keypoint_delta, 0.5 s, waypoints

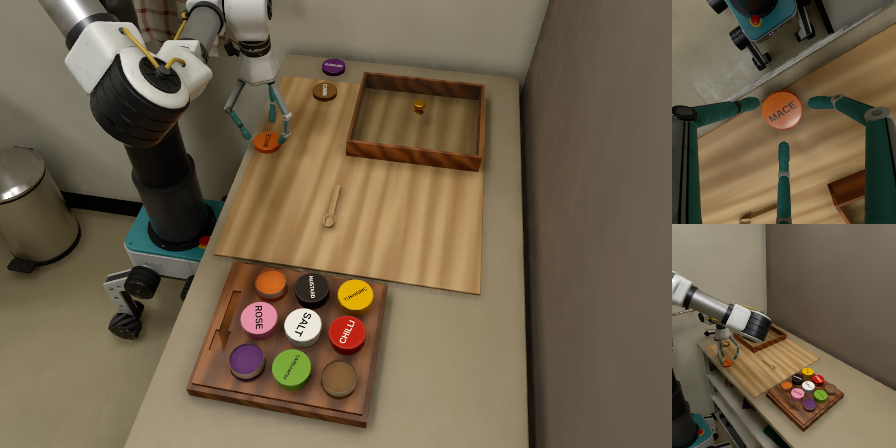R -155 824 933, 0 100 0, 95 0 32, 70, tips 0 -41 199, 36 20 199, -36 21 199. Base. Camera 870, 0 78 63, 100 1 0

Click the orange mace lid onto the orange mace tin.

R499511498505501501497501498i500500500m500500500 B500500500
